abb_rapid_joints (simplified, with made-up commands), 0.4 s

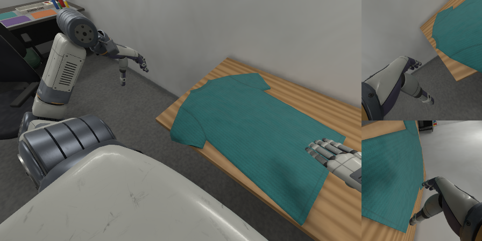R joints 17 68 -24 130 63 -40 -46, 504 -225 144, 72 -4 -70, 14 99 9, 96, tips 15 -12 123, 21 106 124, 4 106 125, -13 107 122, -28 104 102. L joints -23 58 60 127 75 -96 8, 355 482 220, 0 0 -100, -100 0 0, 96, tips 15 12 123, 21 -106 124, 4 -106 125, -13 -107 122, -28 -104 102. Torso joints 658. Base. Head 39 54. Camera 107 46 560, 46 37 -81, 63 -78 0
T_ROB_R: MoveAbsJ [17.2,68.4,-23.9,130.1,62.9,-39.6,-46.4], v10, fine, tool0;
T_ROB_R: g_MoveTo 96.0;
T_ROB_R: Set_thumb [15.0,-12.1,123.1];
T_ROB_R: Set_index [21.1,105.7,124.2];
T_ROB_R: Set_middle [4.0,106.3,125.3];
T_ROB_R: Set_ring [-12.5,106.7,121.6];
T_ROB_R: Set_little [-28.1,104.4,102.2];
T_ROB_L: MoveAbsJ [-22.9,57.5,60.0,126.8,75.2,-96.2,7.7], v10, fine, tool0;
T_ROB_L: g_MoveTo 96.0;
T_ROB_L: Set_thumb [15.0,12.0,123.1];
T_ROB_L: Set_index [21.1,-105.7,124.2];
T_ROB_L: Set_middle [4.0,-106.2,125.3];
T_ROB_L: Set_ring [-12.6,-106.9,121.5];
T_ROB_L: Set_little [-28.2,-104.4,102.2];
Set_torso [658.0];
Set_base [0.0,0.0,0.0];
Set_head [38.8,54.3];

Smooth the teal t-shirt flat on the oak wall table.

T_ROB_R: MoveAbsJ [8.5,73.3,-17.1,133.2,81.0,-51.3,-42.2], v300, fine, tool0;
T_ROB_R: Set_thumb [14.9,-12.0,123.1];
T_ROB_R: Set_index [21.1,105.6,124.3];
T_ROB_R: Set_ring [-12.6,106.7,121.6];
T_ROB_L: MoveAbsJ [-22.9,57.6,60.0,126.8,75.2,-96.2,7.8], v10, fine, tool0;
Set_base [0.0,-0.2,0.0];
